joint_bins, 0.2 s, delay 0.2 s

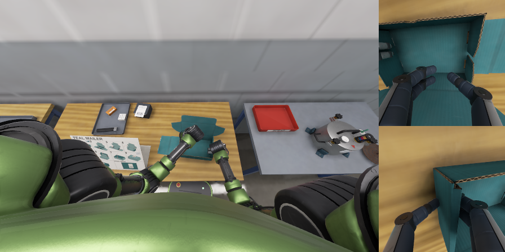R joints -20 -14 93 -25 -80 -63, 384 -128 37, 17 29 -94, -5 96 29, 8, tips 0 -12 144, 12 13 146, -12 13 145. L joints -35 -2 95 -34 -102 -65, 421 53 115, 12 -12 -99, 15 98 -10, 21, tips 0 19 145, 12 -19 147, -12 -19 147. Torso joints 797. Base. Camera 96 7 983, 46 6 -89, 12 -99 0

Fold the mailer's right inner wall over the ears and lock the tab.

128 128 128 128 128 128 1 128 128 128 128 128 128 128 128 128 136 127 130 155 138 135 42 128 128 128 128 128 128 128 128 128 128 128 128 128
